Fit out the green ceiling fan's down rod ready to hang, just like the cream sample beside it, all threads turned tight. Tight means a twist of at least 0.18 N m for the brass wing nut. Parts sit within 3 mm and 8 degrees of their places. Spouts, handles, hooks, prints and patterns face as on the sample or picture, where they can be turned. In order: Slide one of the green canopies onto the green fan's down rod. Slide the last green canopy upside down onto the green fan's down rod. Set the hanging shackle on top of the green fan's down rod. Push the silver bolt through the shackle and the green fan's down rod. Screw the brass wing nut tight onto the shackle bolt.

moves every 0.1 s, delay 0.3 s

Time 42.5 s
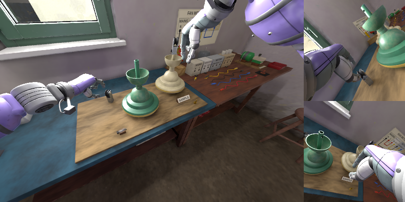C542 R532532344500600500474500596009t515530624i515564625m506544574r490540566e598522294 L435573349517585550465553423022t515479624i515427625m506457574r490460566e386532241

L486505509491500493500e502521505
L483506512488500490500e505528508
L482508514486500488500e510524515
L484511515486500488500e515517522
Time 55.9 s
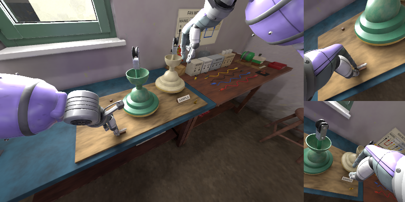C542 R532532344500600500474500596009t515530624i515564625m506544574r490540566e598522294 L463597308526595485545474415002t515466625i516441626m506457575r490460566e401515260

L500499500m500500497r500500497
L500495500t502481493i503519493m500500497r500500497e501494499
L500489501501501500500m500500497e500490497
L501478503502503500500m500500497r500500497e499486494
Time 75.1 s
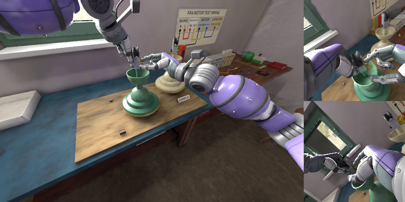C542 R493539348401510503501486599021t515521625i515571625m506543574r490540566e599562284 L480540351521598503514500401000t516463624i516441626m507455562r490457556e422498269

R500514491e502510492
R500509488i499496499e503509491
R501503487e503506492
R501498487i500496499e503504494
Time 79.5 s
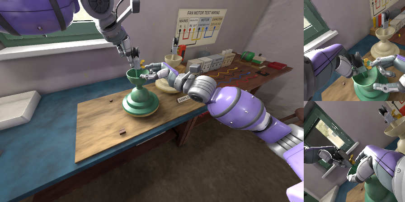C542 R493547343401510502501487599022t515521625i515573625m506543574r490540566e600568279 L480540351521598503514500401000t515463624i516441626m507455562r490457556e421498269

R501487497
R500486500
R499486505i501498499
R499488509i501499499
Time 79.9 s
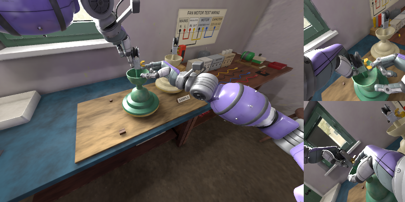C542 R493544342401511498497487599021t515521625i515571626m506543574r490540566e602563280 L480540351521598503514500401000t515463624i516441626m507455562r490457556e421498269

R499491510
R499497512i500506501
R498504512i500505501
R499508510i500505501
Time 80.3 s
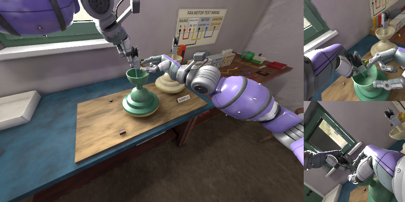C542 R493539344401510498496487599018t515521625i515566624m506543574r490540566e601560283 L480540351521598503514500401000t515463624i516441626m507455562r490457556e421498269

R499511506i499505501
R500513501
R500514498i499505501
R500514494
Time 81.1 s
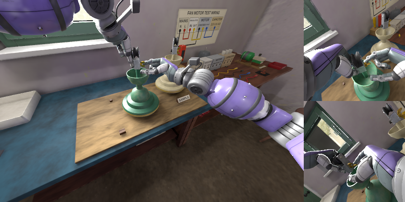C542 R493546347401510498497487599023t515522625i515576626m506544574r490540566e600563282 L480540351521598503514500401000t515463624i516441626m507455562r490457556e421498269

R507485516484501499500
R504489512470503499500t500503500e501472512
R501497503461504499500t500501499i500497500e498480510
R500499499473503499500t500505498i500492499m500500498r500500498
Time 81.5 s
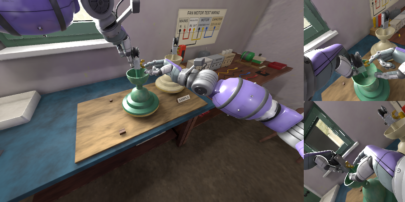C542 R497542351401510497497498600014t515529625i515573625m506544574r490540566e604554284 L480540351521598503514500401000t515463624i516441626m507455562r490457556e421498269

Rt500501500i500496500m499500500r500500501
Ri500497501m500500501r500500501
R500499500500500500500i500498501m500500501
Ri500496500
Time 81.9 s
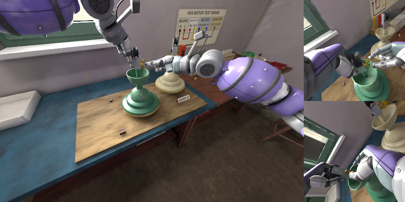C542 R497542352401510497501535593009t515532623i515569625m506543573r490540565e603549287 L480540351521598503514500401000t515463624i516441626m507455562r490457556e421498269

Ri500497499
R499500499499500500500t500505499i500494499m500500499r500500499
R496500499494501500500t500499500i500499500m500500501r500500499
R492500499488502500500t500503499i500496499m500500499
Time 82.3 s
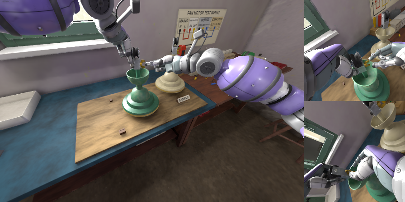C542 R497541352401510497501536593008t515532624i516566625m506543574r490540566e603549287 L480540351521598503514500401000t515463624i516441626m507455562r490457556e421498269

R491500499486502499500t500497501i500500501m500500501r500500501
R493500499485502499500t500501500i500498500m500500499r500500501
R496500499481502500500t500501500i500498500m500500498r500500498 Lt502491497i503515494
R499499500477503500500t500499500i499500500m500500501r501500500
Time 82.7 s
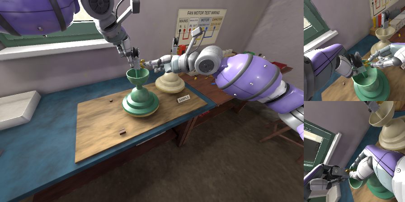C542 R495542352401510498503549587004t515533624i516562625m506543574r490540566e600548290 L480540351521598503514500401000t515463624i516441626m507455562r490457556e421498269

R500499500474503499500i500501500m500500501r500500501
R500500500474502499500r500500501
R500500500474502499500
R500500500474503499500
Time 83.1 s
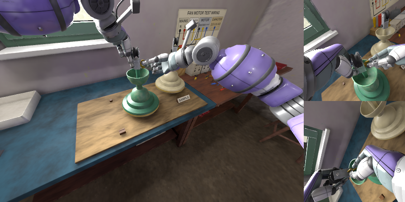C542 R493541352401510499506572569004t515533624i515562625m506543573r490540565e596546294 L480540351521598503514500401000t515463624i516441626m507455562r490457556e421498269

R500500499474503500500i499500500
R500500499475503500500
R500499500474503499500
R499499500474502499500
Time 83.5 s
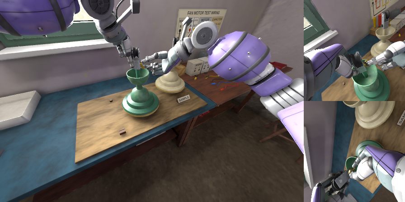C542 R494542352401511499509593536007t514531624i516562625m506543574r490540566e590543298 L480540351521598503514500401000t515463624i517441626m507455562r490457556e421498269

R499500499474502500500
R500500499474503500500t502500500
R500500499474503499500
R500499500474502499500t503501500
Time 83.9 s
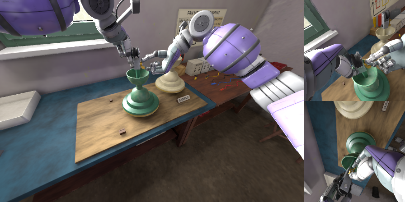C542 R493542352401510498511599492007t514531624i515562625m506543574r490540566e583541302 L480540351521598503514500401000t515464624i517441626m507455562r490457556e421498269

R499499500474502500500
R499500499474503500500t504502500
R500500499474503500500
R500499499474503500500t505503500
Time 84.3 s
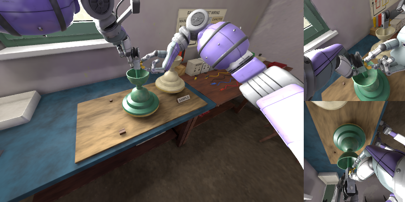C542 R494542352401511498511590458008t513530624i516562625m506543574r490540566e576539306 L480540351521598503514500401000t515463624i517441626m507455562r490457556e421498269

R500499500474503500500t507503500
R500499500474503500500
R499499499474503499500t508503500
R500500499475502499500t509503500i498499500
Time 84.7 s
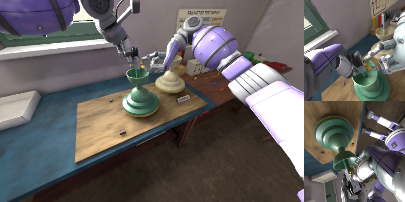C542 R494542352401510498508564423008t511530624i516563625m506543574r490540566e569539308 L480540351521598503514500401000t515463624i517441626m507455562r490457556e421498269

R500499499481502500500t510504500
R499499500488502500500t512504499
R499499500490501500500t513505499i498499500
R499499500490501500500t514505499
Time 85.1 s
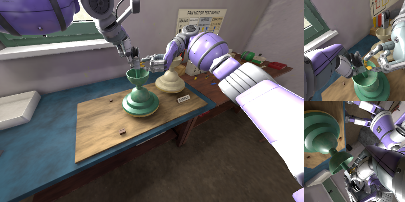C542 R494542352401511498506534406008t510530625i516563626m506543574r490540566e564540309 L480540351521598503514500401000t514463624i517441626m507455562r490457556e422498269

R500499500491501500500
R500500499503500500500t515505499 L500500499t504492498
Rt516506499
Rt517506499
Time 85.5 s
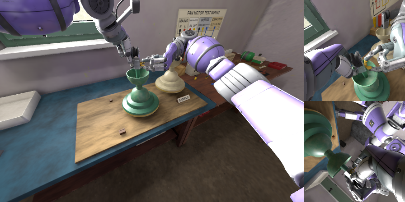C542 R494542352401511497505522403008t510530624i516563626m506543574r490540566e561540309 L480540351521598503514500401000t514463624i517441626m507455562r490457556e421498269

hold
Rt517507498i498499499
R500500500510499500500t517505498i497501499
R500500500530497501500t518505498
R500500500544495501500
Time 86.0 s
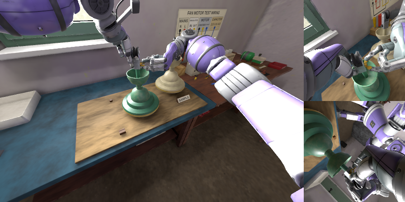C542 R494542352401511498505528404008t512530625i516562626m506543574r490540566e562540309 L480540351521598503514500401000t515463624i517441626m507455562r490457556e421498269

R500501500550495501500i497501500
R500502501551495501500t509504498i497502500 Lt501495499i500507498
R502502501550495501500t506502499i499501500 Lt499500500i500499500
R504500501538496500500t504501499 Lt499501500
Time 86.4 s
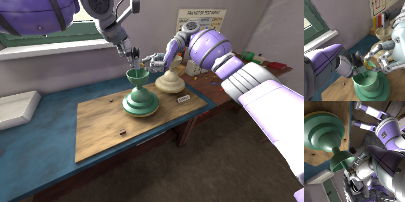C542 R493541352401511497510577436006t523532624i515563625m506543574r490540566e572539307 L480540351521598503514500401000t516463624i517441626m507455562r490457556e421498270

R507499501518498500500t498499500i500501500 Lt500502500i500498500
R513498502t490497501i500501500 L498500501t500503500i500498500
R523496502t488496501i500501500 L494499500t501504500i500497500
R532492502500500500500t490491501i500506500 L489496497t500508500i499495500m500501504r500501504
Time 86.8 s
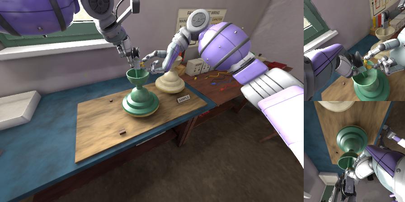C542 R494542352401511497512598485005t529534623i515564625m506543574r490540566e582541303 L480540351521598503514500401002t515464624i516439626m507455562r490457556e421498269

R538486503t495487501i500511500 L482491493t500506500m500501506r500502506
R534483503t498485500i500514500 L475485491i499498499m500500507r500503507
R527483502 L468478489t500507500i499494499m500500506r500501505
R518488501t500494500 L468476488t500512500i499489500m499499504r500500504e482491481
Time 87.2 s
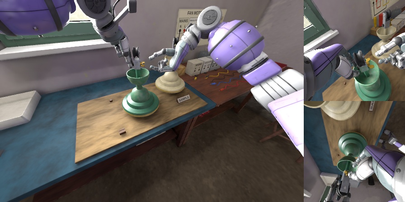C542 R505539353401511498511598486013t516527624i515567625m506543574r490540566e588539300 L476539350521598503514500401009t515470624i516435626m507456564r490458558e418498267

R508495501 L475479490t500513500i500488500m500500502r500500503e487494486
L484487494i500492500m500500502e491501493
L493495498e496502498
Lm500501502e500501501
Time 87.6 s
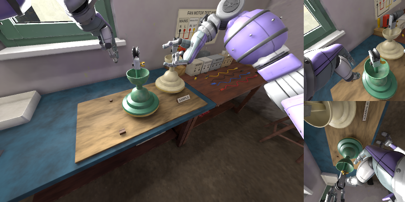C542 R516533354401511498511598486032t515514624i515579625m506543574r490540566e591537299 L464530345521598503514500401023t515479624i515426626m506456571r490460564e410496260

hold
hold
hold
hold
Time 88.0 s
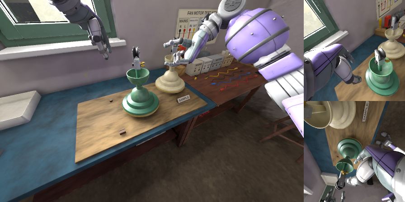C542 R516533354401511497511598486032t515514624i515579625m506543574r490540566e591537299 L461527344521598503514500401032t515486624i515421625m506457574r490460566e409497260

hold
hold
hold
hold
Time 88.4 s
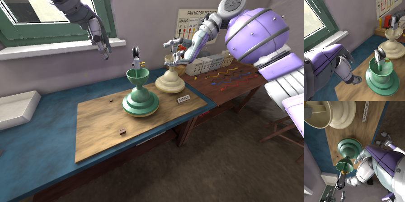C542 R516533354401511497511598486032t515514624i515579625m506543574r490540566e591537299 L461527344521598503514500401032t515486624i515421625m506457574r490460566e409497260

hold
hold
hold
hold
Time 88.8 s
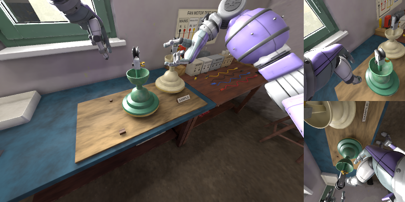C542 R516533354401511497511598486032t515514624i515579625m506543574r490540566e591537299 L461527344521598503514500401032t515486624i515421625m506457574r490460566e409497260

done
